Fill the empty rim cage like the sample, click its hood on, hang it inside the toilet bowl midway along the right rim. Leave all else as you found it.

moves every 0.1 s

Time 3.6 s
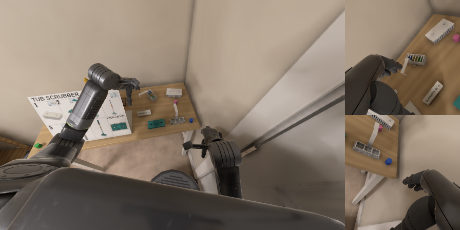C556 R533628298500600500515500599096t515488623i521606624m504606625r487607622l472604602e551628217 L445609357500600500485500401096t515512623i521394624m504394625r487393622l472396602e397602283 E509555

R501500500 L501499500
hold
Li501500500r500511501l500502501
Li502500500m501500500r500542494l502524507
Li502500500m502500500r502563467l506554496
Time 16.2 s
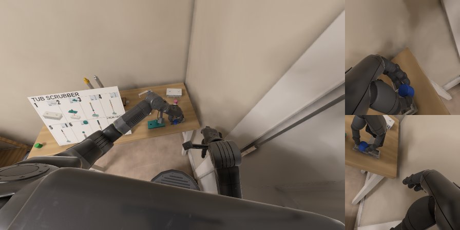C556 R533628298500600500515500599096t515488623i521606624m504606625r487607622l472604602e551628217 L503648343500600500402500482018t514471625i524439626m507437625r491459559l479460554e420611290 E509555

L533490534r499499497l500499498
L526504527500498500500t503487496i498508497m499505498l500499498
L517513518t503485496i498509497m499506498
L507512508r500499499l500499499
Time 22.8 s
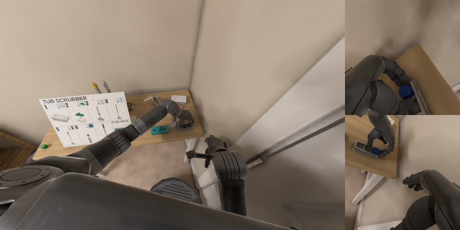C553 R536629295500600500520500598096t515488623i521606624m504606625r487607622l472604602e550629214 L518659351500600500401500485031t515476625i523429626m506431625r490460558l479461553e437611298 E512552

L500494500i500502500r500500503l500500502
L497480500500499500500r500500502l500500502
L491465502r500500502
L479457503500498500500r500500502l501500502
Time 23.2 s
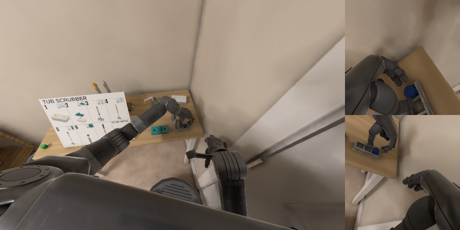C553 R536629295500600500520500598096t515488623i521606624m504606625r487607622l472604602e550629214 L516652351500600500401500484030t515476625i523431626m506431625r490460563l478461557e435610299 E512552

L467455505500497500500r500500502
L460455506500497500500r500500502l500500502
L458457506499497500500r500500502
L458459506499497500500l500500501
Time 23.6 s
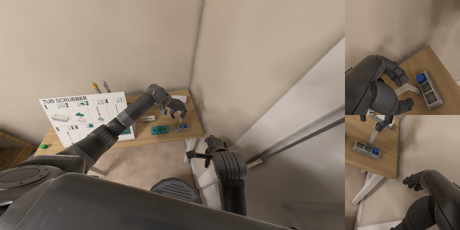C553 R536629295500600500520500598096t515488623i521606624m504606625r487607622l472604602e550629214 L502634353501600501402501480030t515476625i523431626m506431625r490460565l478461559e423605300 E512552

L458460506499497501500
L457459506500497501500
L457459506500497500500
L457460506499497500500
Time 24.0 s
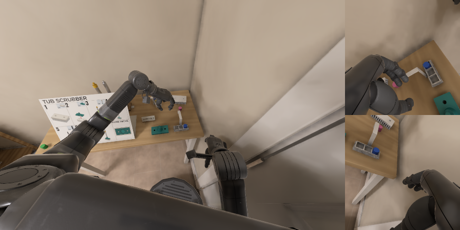C553 R536629295500600500520500598096t515488623i521606624m504606625r487607622l472604602e550629214 L485618355500600501403501476030t515476625i523431626m506431625r490460566l478461559e411598301 E512552

L456460506499497500500
L457460506500497501500
L458459506500497501500
L458459506500497500500
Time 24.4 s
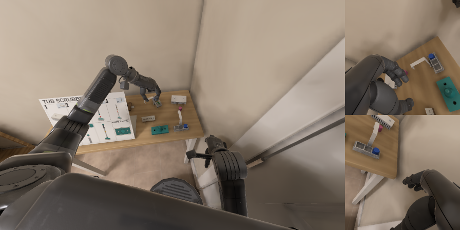C553 R537629295500600500520500598096t515488623i521606624m504606625r487607622l472604602e550629213 L467602357500600500404500471030t515476625i523431626m506431625r490460566l478461559e401590301 E512552

L459460506499497500500
L459461506499497500500
L462463506500497501500
L468469505
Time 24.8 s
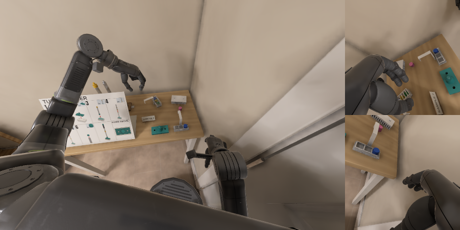C553 R537629295500600500520500598096t515488623i521606624m504606625r487607622l472604602e550629213 L450586360500600500405500467030t515476625i523431626m506431625r490460566l478461559e393581301 E512552

L476476504500499500500
L487487502
hold
hold
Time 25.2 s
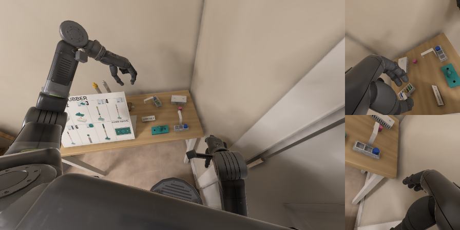C553 R537629295500600500520500598096t515488623i521606624m504606625r487607622l472604602e550629213 L443580361501600500406501467030t515476625i523431626m506431625r490460566l478461559e391577301 E512552

L502499500
hold
hold
B500504500
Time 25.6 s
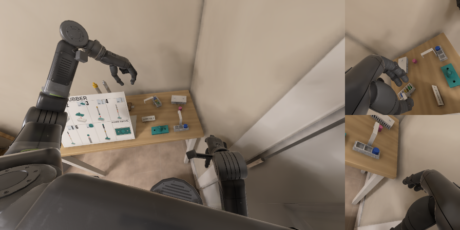C553 R537629295500600500520500598096t515488623i521606624m504606625r487607622l472604602e550629213 L443580361500600500406500467030t515476625i523431626m506431625r490460566l478461559e391577301 E512552

B499510501
B499517502
L497500500500499500500 B499523502
B498529503
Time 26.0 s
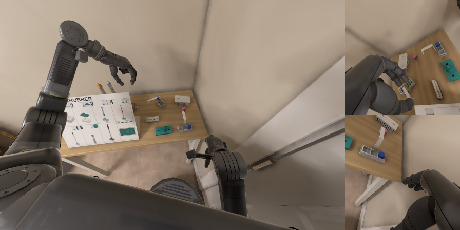C553 R536629296500600500520500598096t515488623i521606624m504606625r487607622l472604602e551629213 L443580361500600500406500466030t515476625i523431626m506431625r490460566l478461559e392577301 E512552

B498535504
B498539504
B498544504
B497548504
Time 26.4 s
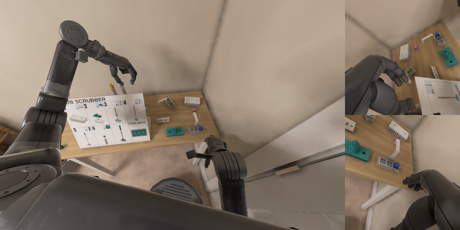C553 R536629296500600500520500598096t515488623i521606624m504606625r487607622l472604602e552629213 L443580361500600500406500466030t515476625i523431626m506431625r490460566l478461559e393577301 E512552

B497552505
B496555506
B496558506
B497560506
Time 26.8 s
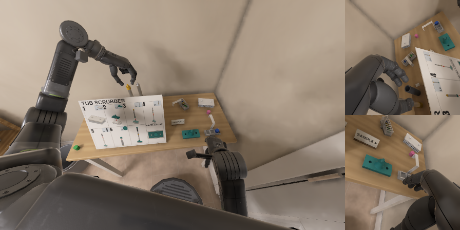C553 R536629296500600500520500598096t515488623i521606624m504606625r487607622l472604602e553629213 L443580361500600500406500466030t515476625i523431626m506431625r490460566l478461559e394577301 E512552

B497560506
B496560506
B496562506
B497561506
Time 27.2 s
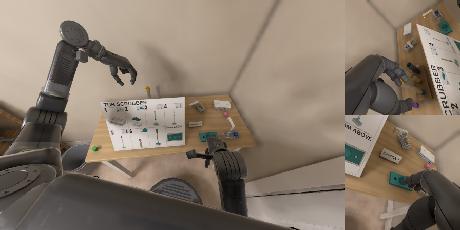C553 R537629295500600500520500598096t515488623i521606624m504606625r487607622l472604602e553629213 L443580361500600500406500466030t515476625i523431626m506431625r490460566l478461559e395577301 E512552

B497558506
B497556506
B497553505
B497550505
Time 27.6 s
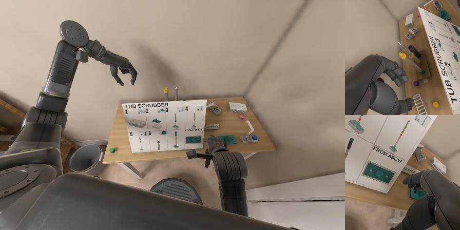C553 R537629295500600500520500598096t515488623i521606624m504606625r487607622l472604602e553629213 L443580360500600500406500466030t515476625i523431626m506431625r490460566l478461559e395577301 E512552

B497546504
B497542504
B497537504
B498531503
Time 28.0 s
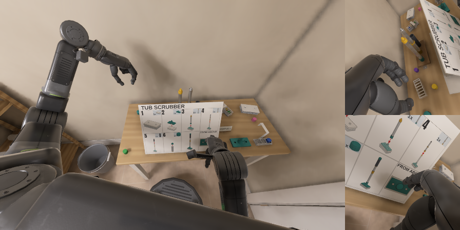C553 R537629295500600500520500598096t515488623i521606624m504606625r487607622l472604602e553629213 L444580360500600500406500466030t515476625i523431626m506431625r490460566l478461559e394577301 E512552

B499525502
B499520502
B499513502
B500507501
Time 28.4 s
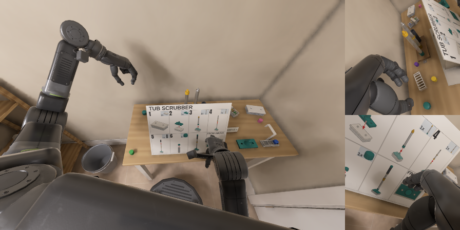C553 R537629295500600500520500598096t515488623i521606624m504606625r487607622l472604602e552629213 L444580360500600500406500466030t515476625i523431626m506431625r490460566l478461559e393577301 E512552

hold
hold
hold
hold
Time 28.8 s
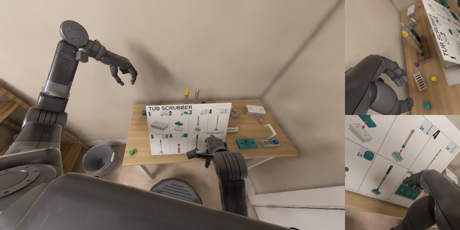C553 R537629295500600500520500598096t515488623i521606624m504606625r487607622l472604602e550629213 L443580361500600500406500466030t515476625i523431626m506431625r490460566l478461559e391577301 E512552

hold
hold
hold
hold
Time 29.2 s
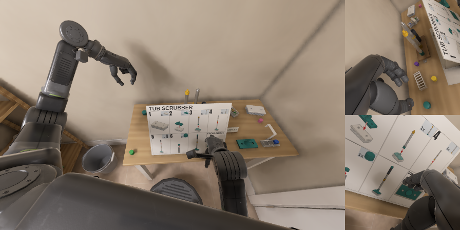C553 R537629295500600500520500598096t515488623i521606624m504606625r487607622l472604602e550629213 L443580361500600500406500466030t515476625i523431626m506431625r490460566l478461559e391577301 E512552

hold
L501499500t500501500i500498500m500501500
Lt500508501i499489502m500509494
Lt500521501i496476501m499522478
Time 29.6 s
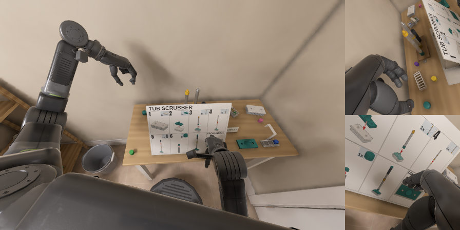C553 R537629295500600500520500598096t515488623i521606624m504606625r487607622l472604602e550629213 L443580361500600500406500466036t515481625i523423627m505438621r490460566l478461559e391577301 E512552

Lt500530499i493470498m500521463
Lt501527497i494477496m502514461
Li496488497m501504475
hold
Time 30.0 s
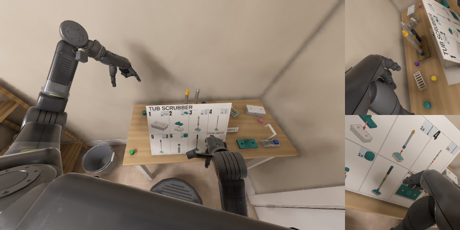C553 R537629295500600500520500598096t515488623i521606624m504606625r487607622l472604602e550629213 L443580361500600500406500466071t516511623i516395624m506456577r490460566l478461559e391577301 E512552

Lm500500496
Lt499501500m500500498
hold
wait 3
L513506501502507499500t500495502i499510502
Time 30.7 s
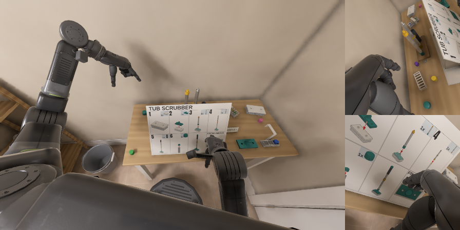C553 R537629295500600500520500598096t515488623i521606624m504606625r487607622l472604602e550629213 L443580361500600500406500466072t515513623i516394624m506456575r490460566l478461559e391577301 E512552

L525513503504513499500t500489502i499516502
L533519504505517498500t500489501i500515501
L532520505506518498500t500489500i500511500
L531523504506518498500i500510500
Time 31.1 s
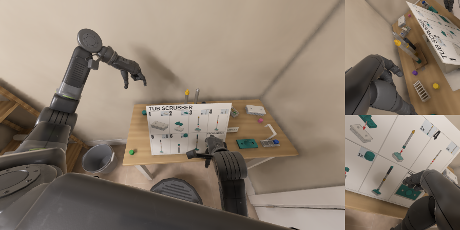C553 R537629295500600500520500598096t515488623i521606624m504606625r487607622l472604602e550629213 L454587362503600506401504486051t515500626i515413626m506456575r490460566l478461559e397582304 E512552

L528524504506518498500i500511500
L527526503506518498500t500496499i500511500
L525527503506518498500t500491500i500505500
L522529502505518498500t500489500i500505500
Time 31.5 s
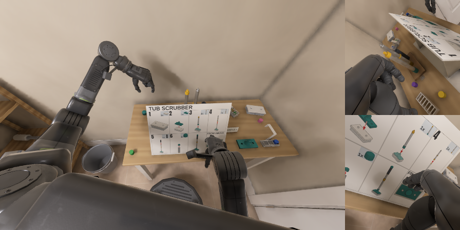C553 R537629295500600500520500598096t515488623i521606624m504606625r487607622l472604602e550629213 L464597364508599513401507512037t515493625i515425626m506456575r490460566l478461559e404587306 E512552

L519531502505517498500t500490500
L517533502506517498500t500490500
L514534502506518498500t500498500i500505499m500500499
L511535501506518498500t500500499i500501500m500500499
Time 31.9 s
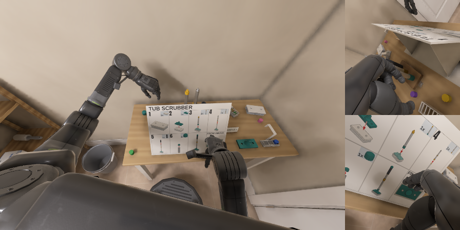C553 R537629295500600500520500598096t515488623i521606624m504606625r487607622l472604602e550629213 L471609365514598517406507533024t515481625i515428626m506456574r490460566l478461559e410591306 E512552

L509535500506518498500t500500499m500500501
L506536500506518498500t500493499i500504499m500500499r500500499
L504536500506518498500t500498501i500499500m500500501r499500500
L502537500506518498500t500498501
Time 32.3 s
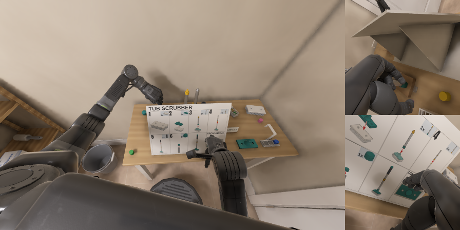C553 R537629295500600500520500598096t515488623i521606624m504606625r487607622l472604602e550629213 L474625366523595521419506559020t515478624i515431625m506457574r490460566l478461559e414595306 E512552

L501537499506518498500m500500501
L499536500506517498500
L500536500506517499500r501500500
L500535500505517499500
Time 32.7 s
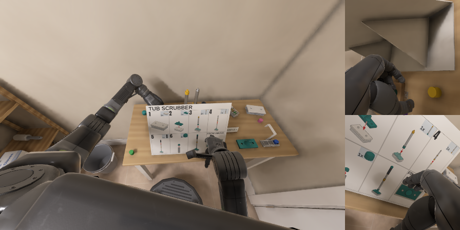C553 R537629295500600500520500598096t515488623i521606624m504606625r487607622l472604602e550629213 L474640366530593522436503577021t515478625i515428626m506457575r490460566l478461560e419597307 E512552

L500531499505516499500
L500519500503510499500
hold
hold
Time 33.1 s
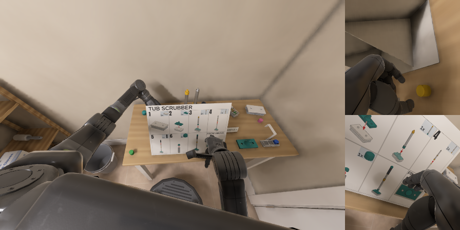C553 R536629295500600500520500598096t515488623i521606624m504606625r487607622l472604602e550629213 L474649366535591521448500586021t515478625i515428626m506457575r490460566l478461560e423597308 E512552

L500499499
hold
L500505500
L500515500501500500500
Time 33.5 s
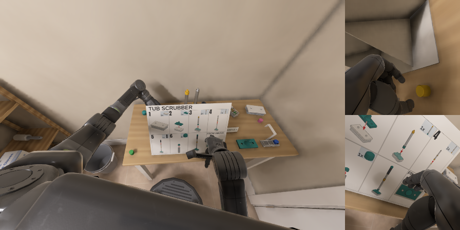C553 R537629295500600500520500598096t515488623i521606624m504606625r487607622l472604602e550629213 L474649366535591521448500586021t515478625i515428626m506457575r490460566l478461560e423597308 E512552

L501522499
L501522499
L501517500
L500512500
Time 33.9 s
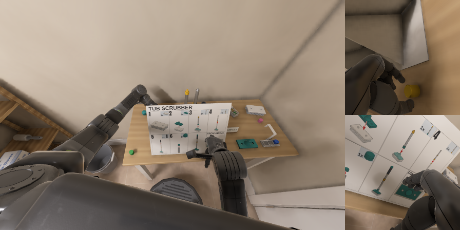C553 R537629295500600500520500598096t515488623i521606624m504606625r487607622l472604602e550629213 L474658366535591521448500586021t515478625i515428626m506457575r490460566l478461560e426598308 E512552

L501507500
hold
hold
L500499499
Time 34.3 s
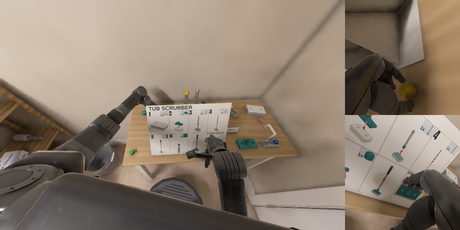C553 R536629295500600500520500598096t515488623i521606624m504606625r487607622l472604602e550629213 L474660366535591521448500586021t515478625i515428626m506457575r490460566l478461560e427598308 E512552

hold
hold
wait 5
Lt500494500i500506500
hold
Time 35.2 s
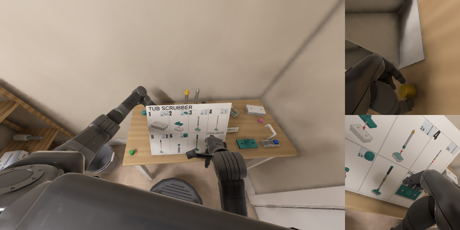C553 R536629295500600500520500598096t515488623i521606624m504606625r487607622l472604602e550629213 L474660366535591521448500586019t515477625i515429626m506457575r490460566l478461560e427598308 E512552

Lt500494500i500506500
Lt500494500i500506500
Lt500495500i500506500
Lt500497499i500504499
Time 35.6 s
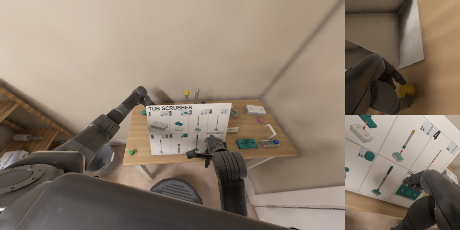C553 R537629295500600500520500598096t515488623i521606624m504606625r487607622l472604602e550629213 L474660366535591521448500586011t515472625i515435626m506457575r490460566l478461560e427598308 E512552

L501499499t501493497i501508497m500500498r500500499l500500499
Lt501488496i502511496m500500497r500500497l501500497
Lt501487496i502511496m500500497
Lm500500497r500500497l501499497
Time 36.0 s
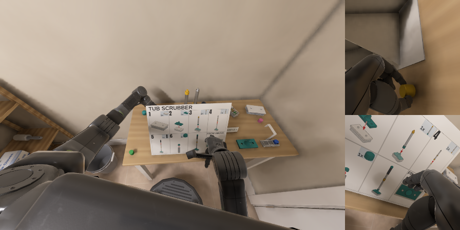C553 R536629295500600500520500598096t515488623i521606624m504606625r487607622l472604602e550629213 L474660365535591521448500586010t515471624i516436625m506456572r490460563l479461557e426599308 E512552

Lt501488497i501511497m500500497r500500497
Lm500500497l500500498
Lm500500497r500500497l500500498
L500496500
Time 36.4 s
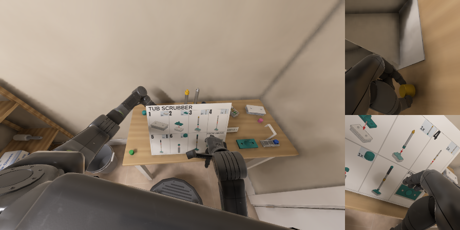C553 R537629295500600500520500598096t515488623i521606624m504606625r487607622l472604602e550629213 L474660365535591521448500586010t515471624i515436625m507456568r491460560l479460554e426599308 E512552

L501483500m500500497r500499497l500499498
L501467500
L501453500m500500497r499499498l500499498
L500445500
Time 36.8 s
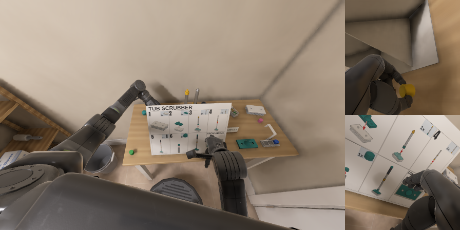C553 R537629295500600500520500598096t515488623i521606624m504606625r487607622l472604602e550629213 L474647365535591522448499586010t515471624i515436625m507456564r490459557l479459552e423597307 E512552

L501441499
L501441499m500499499r500498499l500499499e488484507
L501442500
L501442500e491477511
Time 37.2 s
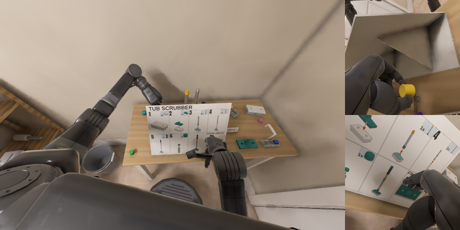C553 R537629295500600500520500598096t515488623i521606624m504606625r487607622l472604602e550629213 L474623366535591522448499586010t515471624i515436625m507455563r490457556l478458551e418591310 E512552

L501442500e489473512
L502442498e488468513
L505443495e489467512
L509444492e492468511
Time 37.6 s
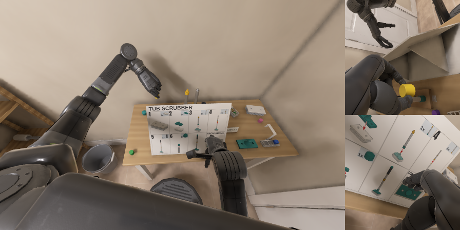C553 R537629295500600500520500598096t515488623i521606624m504606625r487607622l472604602e550629213 L475600364535591522448499586010t515471624i515436625m507455563r490457556l478458551e413580315 E512552

L516447486
L523453479
L532465470
L537477464
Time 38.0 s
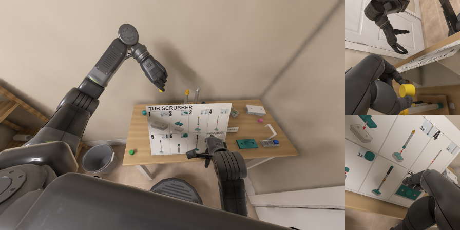C553 R537629295500600500520500598096t515488623i521606624m504606625r487607622l472604602e550629213 L483585357534591522448499586010t515471624i515436625m507455563r490457556l478458551e414573318 E512552

L539489462
L538495464
L531499471
L523500478
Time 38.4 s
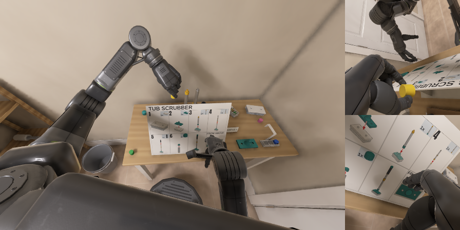C553 R536629295500600500520500598096t515488623i521606624m504606625r487607622l472604602e550629214 L498582342534591522448499586010t515471624i515436625m507455563r490457556l478458551e418576318 E512552

L513500488
hold
hold
hold
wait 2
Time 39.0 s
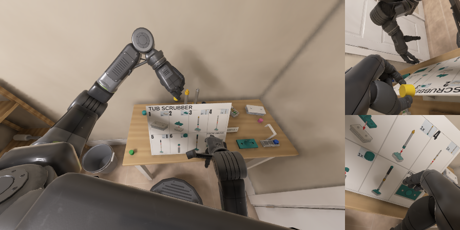C553 R536629295500600500520500598096t515488623i521606624m504606625r487607622l472604602e550629213 L500582340535591521448500586010t515471624i515436625m507455563r490457556l478458551e420576319 E512552

B500494497
B499485492
B498474486
B497464480
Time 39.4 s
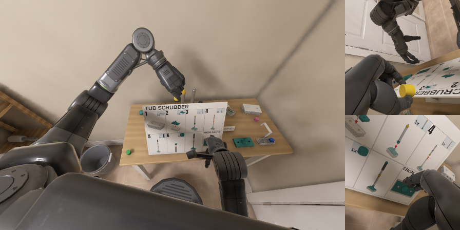C553 R538629295500600500520500598096t515488623i521606624m504606625r487607622l472604602e552629213 L501582340535591521448500586010t515471624i515436625m507455563r490457556l478458551e422576318 E512552

B496455476
B495448472
B494442469
B494439467
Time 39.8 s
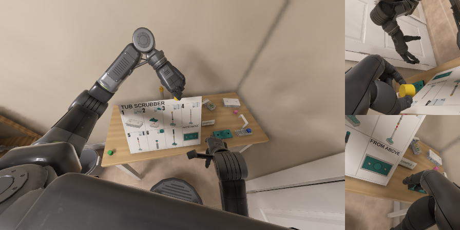C553 R537629295500600500520500598096t515488623i521606624m504606625r487607622l472604602e551629213 L501582340535591521448500586010t515471624i515436625m507455563r490457556l478458551e421576318 E512552

B494438467
B494437466
B494439467
B495444469
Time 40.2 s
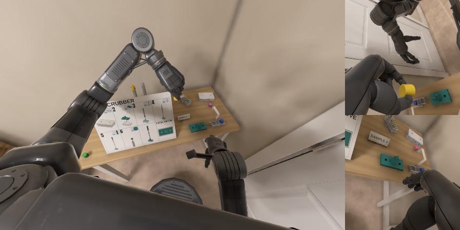C553 R536629295500600500520500598096t515488623i521606624m504606625r487607622l472604602e549629213 L500582340535591521448500586010t515471624i515436625m507455563r490457556l478458551e419576318 E512552

B495450473
B496457477
B497466482
B498476487
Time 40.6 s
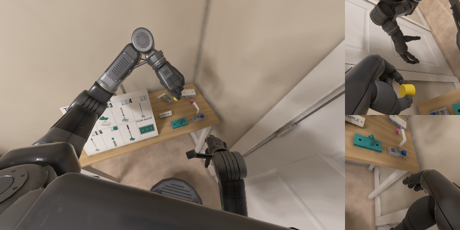C553 R536629296500600500520500598096t515488623i521606624m504606625r487607622l472604602e548629214 L500582340534591521448499586010t515471624i515436625m507455563r490457556l478458551e418576319 E512552

B499486492
hold
hold
hold
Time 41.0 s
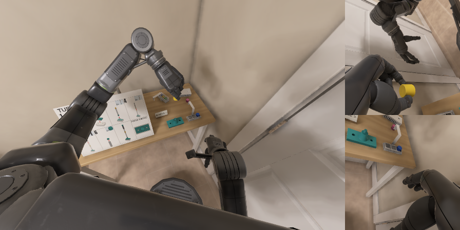C553 R536629296500600500520500598096t515488623i521606624m504606625r487607622l472604602e549629214 L500582340535591521448499586010t515471624i515436625m507455563r490457556l478458551e418576319 E512552

hold
hold
L510512505500497500500
L517526512500494500500
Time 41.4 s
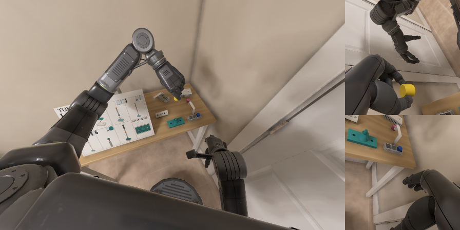C553 R536629295500600500520500598096t515488623i521606624m504606625r487607622l472604602e550629214 L501583341535591522447500585010t515471624i515436625m507455563r490457556l478458551e420577319 E512552

L522538518500491500500
L524542521500490500500
L526545522500489500500
L527545522500489500500
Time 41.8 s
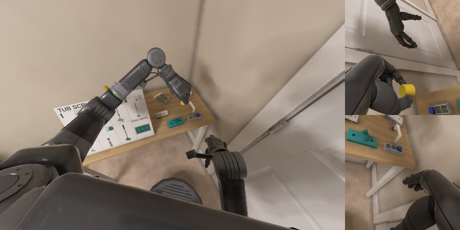C553 R537629295500600500520500598096t515488623i521606624m504606625r487607622l472604602e550629213 L510600349531592526437500577010t515471624i515436625m507455563r490457556l478458551e426584317 E512552

L528545522501488500500
L528545522501488500500
L527546522501489500500
L527546522501489500500
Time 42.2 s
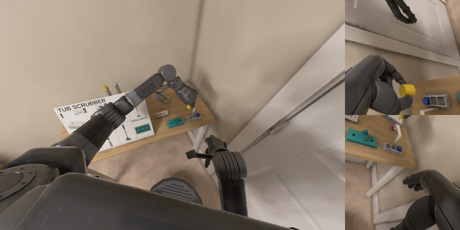C553 R536629295500600500520500598096t515488623i521606624m504606625r487607622l472604602e550629213 L521619359526592530425500566010t515471624i515436625m507455563r490457556l478458551e435590316 E512552

L526546521501489500500
L526545521501489499500
L524545520501489499500
L522544518500489500500
